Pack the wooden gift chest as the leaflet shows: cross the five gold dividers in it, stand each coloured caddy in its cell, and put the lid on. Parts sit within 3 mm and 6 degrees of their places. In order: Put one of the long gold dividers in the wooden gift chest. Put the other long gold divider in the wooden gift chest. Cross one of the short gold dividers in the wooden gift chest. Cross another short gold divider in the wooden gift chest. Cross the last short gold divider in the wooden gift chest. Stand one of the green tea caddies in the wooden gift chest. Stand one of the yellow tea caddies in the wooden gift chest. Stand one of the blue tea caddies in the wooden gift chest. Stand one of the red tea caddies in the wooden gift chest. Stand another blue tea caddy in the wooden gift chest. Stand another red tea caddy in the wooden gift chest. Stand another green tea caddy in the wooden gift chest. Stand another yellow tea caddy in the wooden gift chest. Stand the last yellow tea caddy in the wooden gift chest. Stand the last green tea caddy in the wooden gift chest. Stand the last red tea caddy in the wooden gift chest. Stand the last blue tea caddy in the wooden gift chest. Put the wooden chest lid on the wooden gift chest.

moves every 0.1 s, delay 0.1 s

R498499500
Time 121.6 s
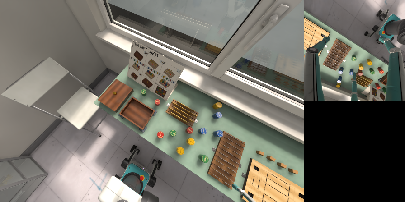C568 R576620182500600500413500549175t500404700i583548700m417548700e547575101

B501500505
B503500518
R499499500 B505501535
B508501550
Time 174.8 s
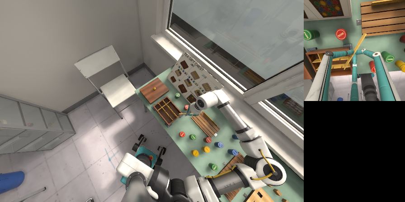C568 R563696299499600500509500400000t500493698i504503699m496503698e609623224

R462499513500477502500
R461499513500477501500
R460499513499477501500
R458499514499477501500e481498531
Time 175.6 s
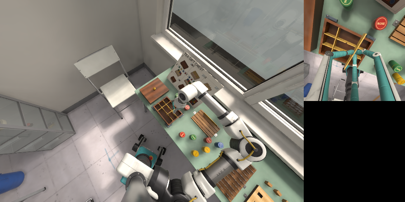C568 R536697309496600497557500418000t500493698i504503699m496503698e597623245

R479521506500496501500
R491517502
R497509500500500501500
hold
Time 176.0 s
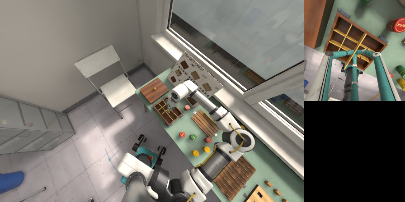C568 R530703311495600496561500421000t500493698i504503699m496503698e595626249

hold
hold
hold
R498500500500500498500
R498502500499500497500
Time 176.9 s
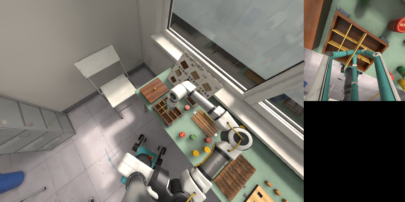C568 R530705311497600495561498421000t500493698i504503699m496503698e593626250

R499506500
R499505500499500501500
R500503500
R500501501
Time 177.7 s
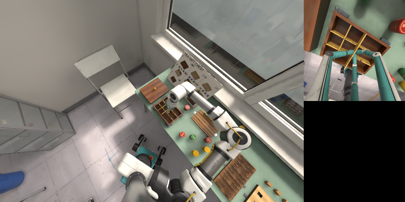C568 R530708311498600496561498421000t500493698i504503699m496503698e594628251

R497502498503500496500
R497502498503500496500
R497503498503500497500
R498505499
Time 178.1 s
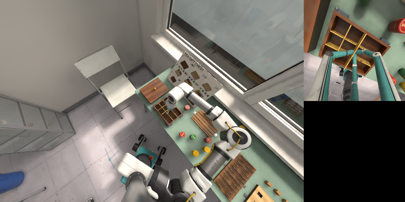C568 R530709311502600499561498421000t500493698i504503699m496503698e593626251

R498506499
R498507499
R498506499
R499506500
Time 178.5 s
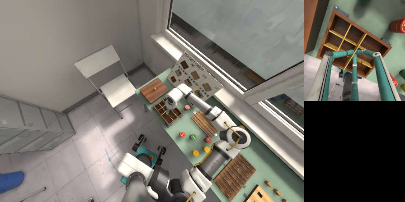C568 R530712311503600499561498420000t500493698i504503699m496503698e593627252

R499506500
R499507500
R499507500
R499506499
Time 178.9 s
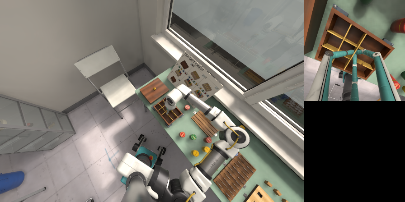C568 R530714311503600500561498421000t500493698i504503699m496503698e593629252

R499504499
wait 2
Rt500516494i480488490m519488491
Rt500504499i495497498m505497498
Rt500499500i501500500m499500500
Rt500499500i501500500m499500500
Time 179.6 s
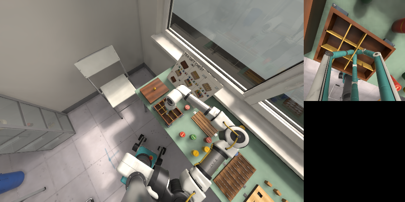C568 R530715311503600500561498421001t500492698i505504699m495505698e593629252

Rt500499500i501500500m499500500
Rt500498500i502501500m498501500
Rt500497500i503501500
Rt500498499m498501500
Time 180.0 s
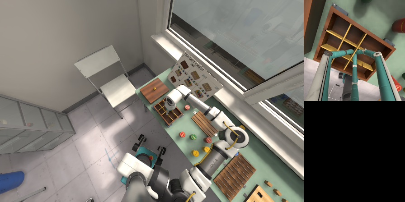C568 R530715311503600500561498421004t500489699i505505699m494505698e593629252

Rt500500499i504502500
Rt500502500m497501501
R499497500i505502501m496501500
R499486500500500502500
R501473499501502503500i505502502m496502501
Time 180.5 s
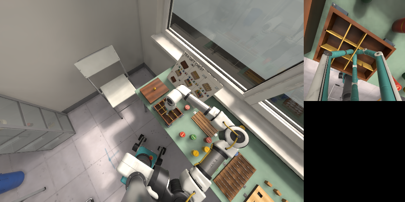C568 R530715311502600499561498421007t500490698i508506699m492506698e593629252

R506458498501507502500i503501501
R514454496501512501500t500494501i505502500m496502501e509479483
R527463493500517500500t500493501m495502501e514482477
R539477490499521500500e520490471
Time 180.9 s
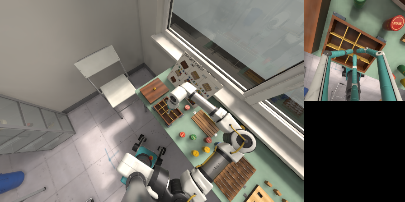C568 R534701310500600500551500414018t500485699i514508699m487508699e596622246

R547490489499523500500t500498500e523498468
R548495489500523500500t500499500m499500500
R546498489500523500500
R544499489500523499500
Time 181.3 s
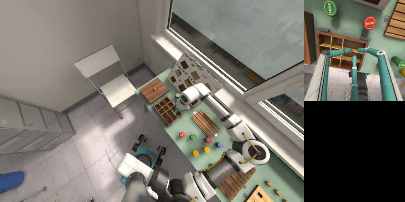C568 R550699306500600500527500404021t500483699i515509699m485509699e604622235

R543499490500523499500
R543499490500523499500
R542499490500523500500
R542499490500523500500
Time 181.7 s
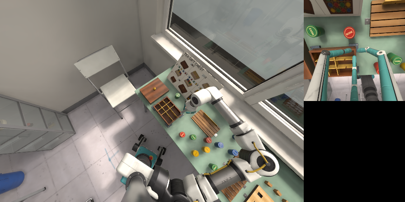C568 R565699303500600500500500400022t500483699i515509699m485509699e609623225

R542499490500522500500e511503475
R542498490500522499500e509501477
R542498490500523499500e508501478
R542499490500523499500
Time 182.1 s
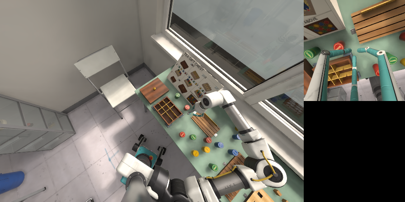C568 R580699300500600500473500404022t500483699i515509699m485509699e612624217

R542499490500523500500
R543499490500523500500
R544498489500523500500
R545499489500523499500
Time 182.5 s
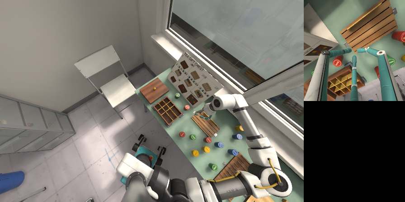C568 R594699297500600500448500414022t500483699i515509699m485509699e615625209

R547498489500523499500
R549500489500522499500
R550506488500522500500e504506488
R545514489499519500500e503506489
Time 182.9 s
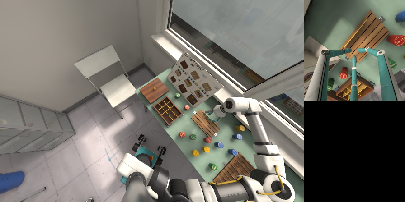C568 R611699293500600500428500431022t500483699i515509699m485509699e616627203

R531520492500513499500e503509494
R517521496500506499500e502509498
R506515498e502509500
hold
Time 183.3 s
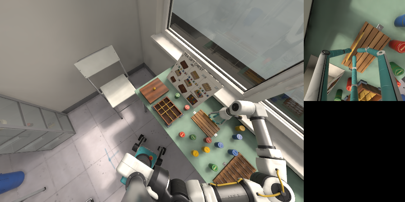C568 R619706291500600500420500439022t500483699i515509699m485509699e617629201

hold
hold
hold
R498507499
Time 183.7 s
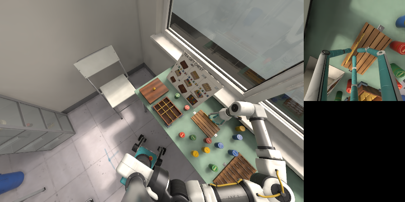C568 R619706290500600500420500439022t500483699i515509699m485509699e617629201

R498515499
R498521499
R498520500
R498513500
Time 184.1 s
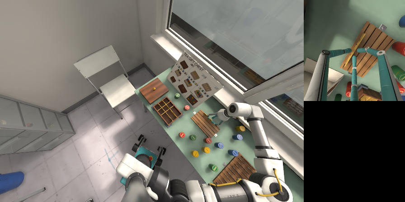C568 R619712290500600500420500439022t500483699i515509699m485509699e617631201

hold
hold
Rt500502500i498499500m502499500
Rt500504500i496498500m504498500
Rt500504500m504498500
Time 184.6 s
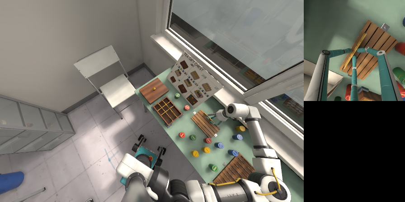C568 R619714290500600500420500439019t500484699i514508699m486508699e617632201

Rt500504500i496498500m504498500
Rt500504500i496498500m504497500
Rt500504500i496498500m504497500
Rt500504500i496497500m504498500
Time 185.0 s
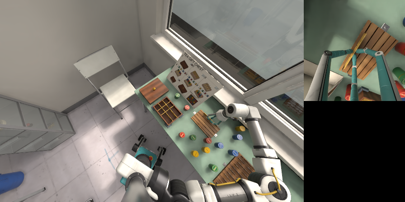C568 R619714290500600500420500439007t500490699i509505699m492505699e617632201

Rt500499500i496497500m501500500
Rt500499500i496497500
Rt500501500i499499500m501499500
Rt500511497i489493495m512492495
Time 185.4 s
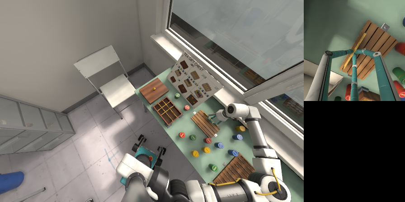C568 R619714290500600500420500439004t500489700i505504700m493505700e617632201

Rt500520492i478487488m524486488
R499497500t500526488i469482482m531482482
R499489499i470482482
R498478500
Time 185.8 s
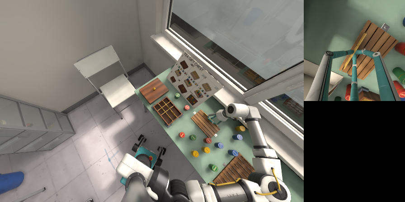C568 R619714290500600500420500439000t500493698i503503699m496503699e617632201

R497463500
R493454500500497500500
R483456501500491500500e496483503
R471465503500484500500
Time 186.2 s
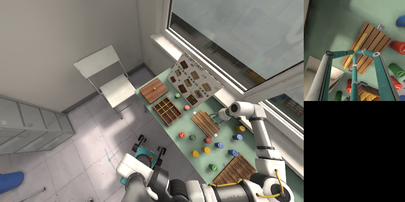C568 R618702290500600500422500438000t500493698i503503699m496503699e616628200

R462479504500479500500
R458490505499477500500
R458497505499477500500
R458498505500477500500
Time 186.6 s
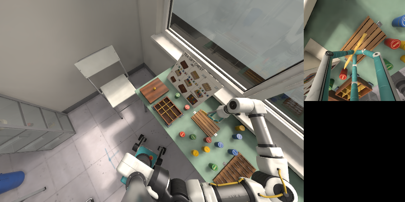C568 R607696293500600500438500421000t500493698i503503699m496503699e616625205

R460498504500477500500
R461499504500477501500
R462499504500477501500
R462499504500477501500e496496513
